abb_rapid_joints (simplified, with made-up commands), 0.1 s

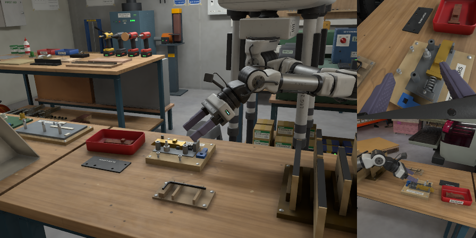R joints -70 85 83 117 89 46 3, 787 -40 83, 54 -60 -60, -74 -67 0, 72. Torso joints 587. Base. Camera 1494 338 404, -81 -48 -33, -50 87 -4
MoveAbsJ [-70.0,85.2,82.5,116.6,89.0,45.6,2.6], v10, fine, tool0;
g_MoveTo 72.2;
Set_torso [587.4];
Set_base [0.0,0.0,0.0];

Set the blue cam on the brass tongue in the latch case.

MoveAbsJ [-67.4,80.4,77.7,105.4,69.7,58.4,33.0], v500, fine, tool0;
Set_torso [585.7];
Set_base [0.0,-0.2,0.0];
